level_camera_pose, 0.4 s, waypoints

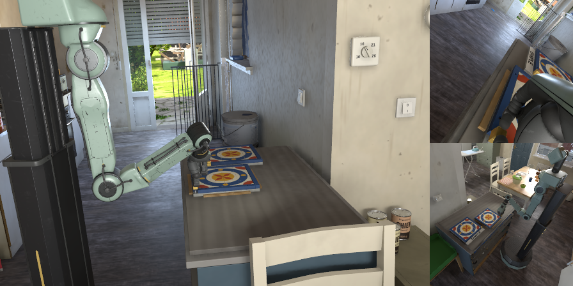R -98 559 1381, 0 100 0, -9 0 100, 3, tips 22 40 129, 24 70 131, 8 54 76, -14 51 68. Base. Camera 617, -1 27 96, 100 5 0
R475640595500600500491500600003t500500500i500500500m500500500r500500500 B500500500

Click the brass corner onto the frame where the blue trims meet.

R475641595499600500493500600000t504524486i505477485
